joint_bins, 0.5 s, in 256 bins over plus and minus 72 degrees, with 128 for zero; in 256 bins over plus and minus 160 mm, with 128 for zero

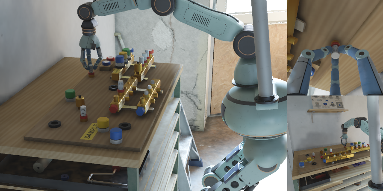R joints 3 52 44 0 75 -3, 654 -38 65, -1 0 -100, 100 0 -1, 17, tips 0 -16 147, 15 8 147, -15 8 147. Torso joints 243. Base. Camera 3 1830 700, 20 -91 -37, -98 -21 0

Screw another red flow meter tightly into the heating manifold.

128 125 130 128 129 123 0 128 142 120 111 119 117 145 118 116 128 128 128 128
